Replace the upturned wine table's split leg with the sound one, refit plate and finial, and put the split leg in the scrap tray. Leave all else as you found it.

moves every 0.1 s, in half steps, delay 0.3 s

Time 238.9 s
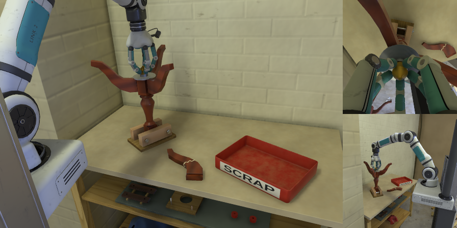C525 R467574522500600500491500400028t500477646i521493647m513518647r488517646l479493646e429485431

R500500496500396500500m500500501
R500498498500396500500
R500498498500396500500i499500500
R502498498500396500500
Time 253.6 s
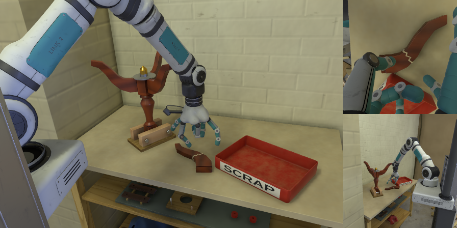C525 R512631473500600499590500543091t500474647i612463629m534546647r455561646l520507593e458496425

R500556500
R500554498
R500546498
R498536498
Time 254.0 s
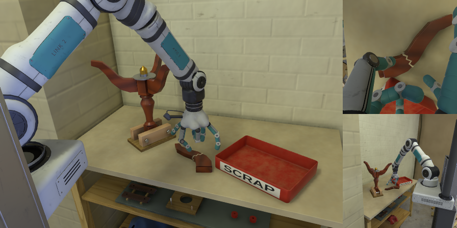C525 R512638473500600500590500543091t500474647i612463629m534546647r455561646l520507593e460500427

R498524498
R498510498
hold
hold
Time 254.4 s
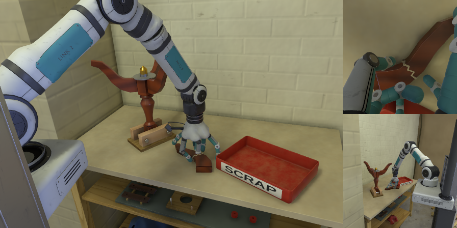C525 R512648473500600500590500543091t500474647i612463629m534546647r456561646l520507593e464507430

R500498500
hold
Rt500513501m492489501r511484502
Rt500519496m495493503
Rt500522493m495493503r512484501
Rt500524487m494491501r510486500
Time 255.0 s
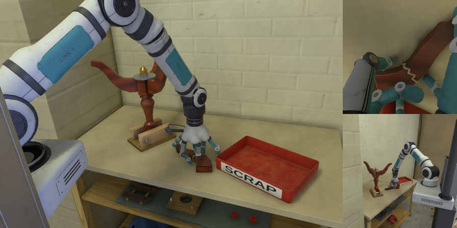C525 R512650473500600500590500543091t500474647i612463629m534546647r455561646l520507593e464508430

Rt500523486m492489500r510486499
Rt500522486m492487499r511484498
Rt500522485r510482498
Rt500522484m493485498
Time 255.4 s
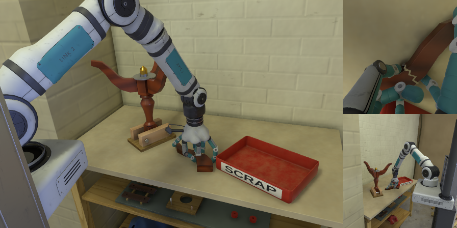C525 R512650473500600500590500543062t500493644i612463629m529541650r466548648l520507593e464508430

hold
Rm494483498r509479498
hold
hold
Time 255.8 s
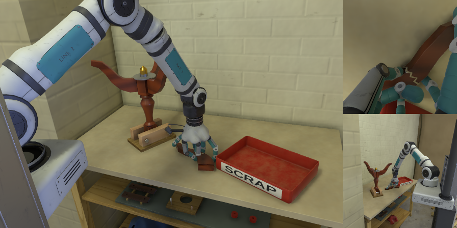C525 R512650473500600500590500543062t500497643i612463629m528543651r466552649l520507593e464507430

R500480498t500518487r507483499
R500458498
R506434496t500517487
R517420491500502498500r508482499
R551422480500506496500
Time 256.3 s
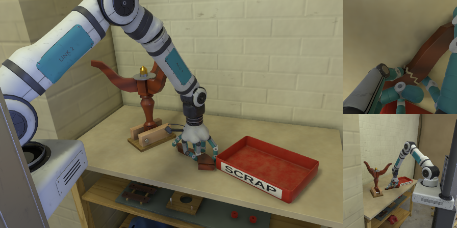C525 R512648473500600500590500543062t500498642i612463629m528544651r466552649l520507593e464507430

R582438467498510496500
R601462458498514498500
R609480455500516498500
R613494453500516498500
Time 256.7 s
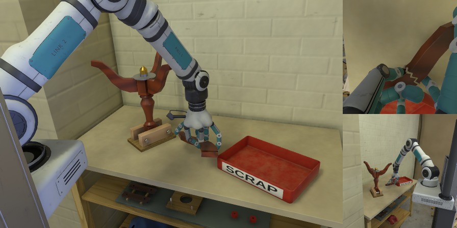C525 R517634471502600500591498541062t500498643i612463629m528544652r466553649l520507593e461499424

R613500453500516496500
R610504451502516496500
R607504453502514496500
R595504456502512496500
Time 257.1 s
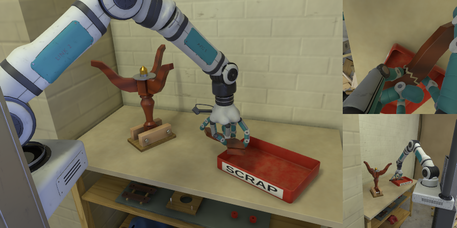C525 R540628462502600499595498531062t500498643i612463629m528544652r466553649l520507593e470504419

R579502464502512494500
R554500474
R531500484500504498500
R511498493500502498500
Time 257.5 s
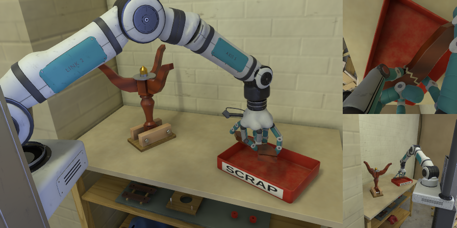C525 R564630452504600500598496521062t500498643i612463629m528544652r466553649l520507593e481517414

hold
hold
hold
hold
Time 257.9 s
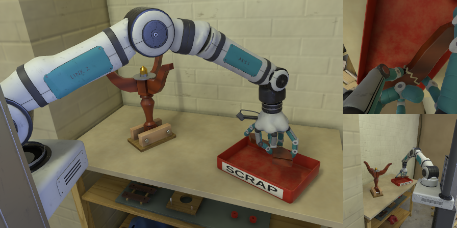C525 R572631448506600500598494516062t500498643i612463629m528544652r466553649l520507593e484522413

hold
hold
R496496500
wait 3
R498514500
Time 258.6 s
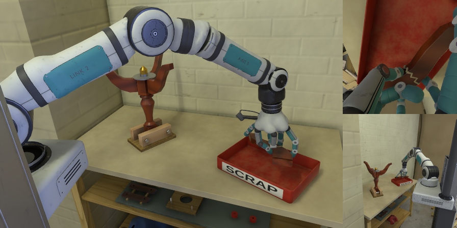C525 R572631448506600500598494516062t500498643i612463629m528544652r466553649l520507593e484522413

R498534500
R498552498
R500558498
R498554498
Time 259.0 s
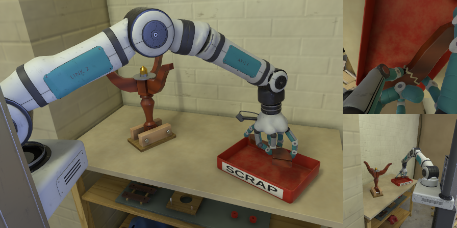C525 R572633449506600500598494516062t500498642i612463629m528544652r466553649l520507593e484523413

R498544498
R498532498
R498522498
R498510498
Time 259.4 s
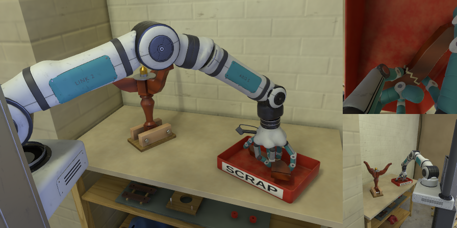C525 R572645449506600499598494516062t500498642i612463629m528544652r466553649l520507593e487530414

hold
hold
Rt500493500m506509500r495507500
Rm508511500r493509499
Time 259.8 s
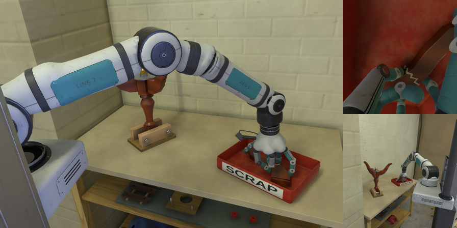C525 R572649449507600500598494517062t500499642i612463629m528544652r466553649l520507593e487534414

Rt500493500r492510498
Rt500493500m507510499r496506499
R498498500t500493499m503504499r501499500
Rt500490501m499498499r503496501
Rt500486504m501498499r501496500
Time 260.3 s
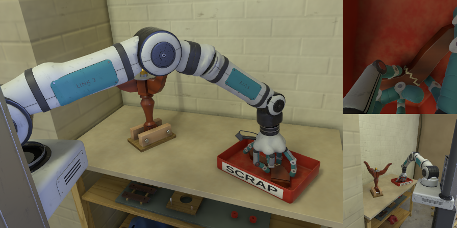C525 R572650448507600500598494516079t500492642i612463629m534553652r460561648l520507593e487534414

Rt500487505m502499499r499497499
Rm503500498r498499499
Rt500496502r498500499
Rt500497501
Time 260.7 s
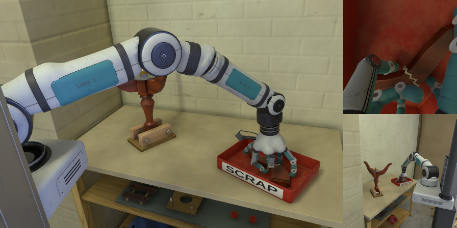C525 R572650449506600500598494516088t500481643i612463629m536554651r461559648l520507593e487534414

R498498498t500496501m499498499
R498496498t500495501m497496499
R498478498t500495501m497496499
R498456498m498497499
R498428498t500501500
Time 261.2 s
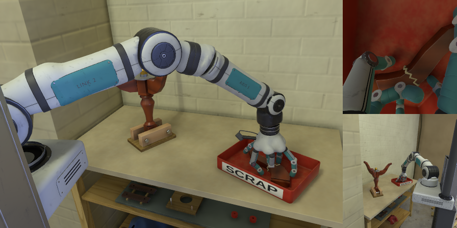C525 R572649449506600500598494516094t500472647i612463629m539554649r459558647l520507593e487534414

R498414498t500503499
R498424498t500504499
R498448498m501500499
R498474500
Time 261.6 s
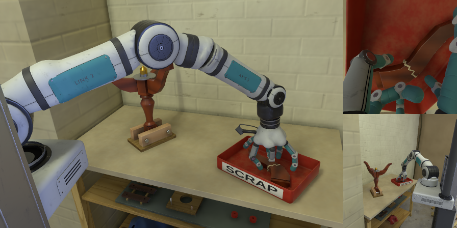C525 R572641448507600500598494517094t500468647i612463629m536549647r459558647l520507593e486528414

hold
hold
hold
R489494493t500486500i469510516m491489500r514480499l490496520
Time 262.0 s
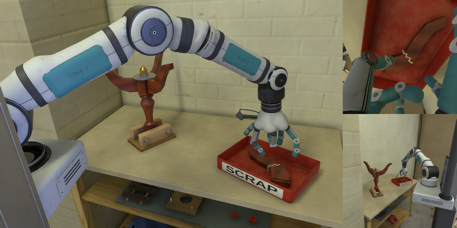C525 R572630448506600500598494516091t500472646i612463629m536549647r459558647l520507593e484521413

R477488488t500478500i440520519m493492500r512483499l453484549
R458480481t500477500i449517514m497497500r507489499l431477549
R440476477500500502500t500483500i471510503m503504500r498502500l446482530
R423468470t500487500i494502499m506507500r495507500l457486509
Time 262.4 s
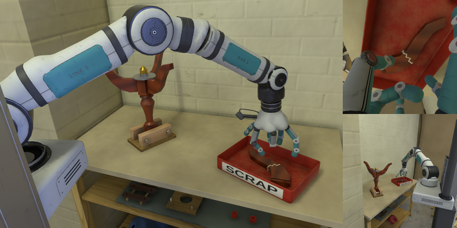C525 R571630448506600500598494516088t500469647i606465634m535547647r461554647l518506597e483521413

R413464463t500489500i504499499m507509500r493509500l474492502
R407462459t500489500i508497499m507509500r493509500l480494501
R407462459t500489500i510497500m507509500r493509500l485495500
R415466465t500489500i511496500m507509500r493509500l488496500
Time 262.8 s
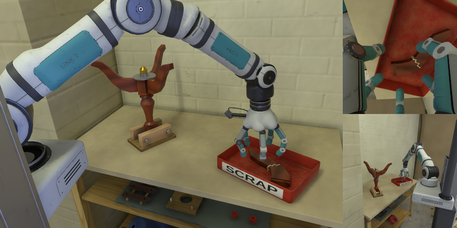C525 R560625444506600500598494517098t500443647i556482647m533546647r467546647l456485646e477507410

R427472470500500500500t500489500i511496500m507510500r493509500l489496500
R446480478t500488500i511496500m507510500r493509500l489496500
R465486485t500488500i511497500m506509500r493509500l489496500
R483494493i511497500m506509500r494509500l489497500
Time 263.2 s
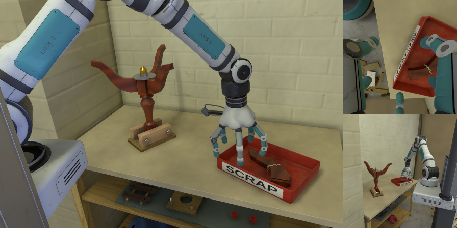C525 R540617435506600500598494517126t500429647i567478647m542557647r458557647l433478647e464490404

Rt500493500i508498500m505507500r495507500l492498500
hold
hold
hold
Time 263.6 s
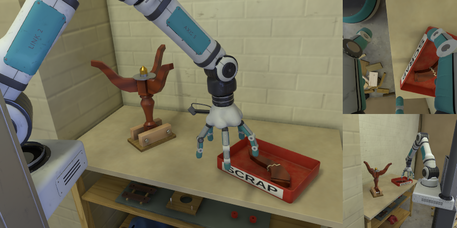C525 R532615432507600500598493517155t500414647i581474647m550569647r449569647l418473647e458485402

hold
hold
hold
hold
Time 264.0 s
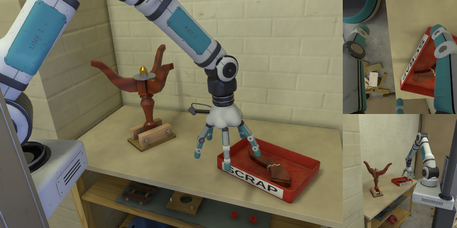C525 R532615432506600500598494517158t500410647i586472647m553573647r447573647l414472647e458485402

hold
hold
hold
hold
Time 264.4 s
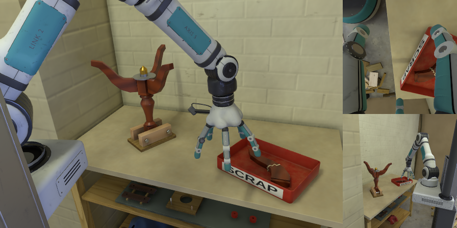C525 R532615432506600500598494517158t500410647i586472647m553573647r447573647l414472647e458485402

hold
hold
hold
hold
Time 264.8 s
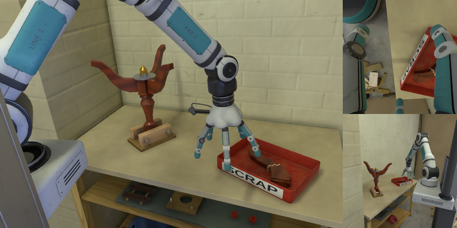C525 R532615432506600500598494517158t500410647i586472647m553573647r447573647l414472647e458485402

done
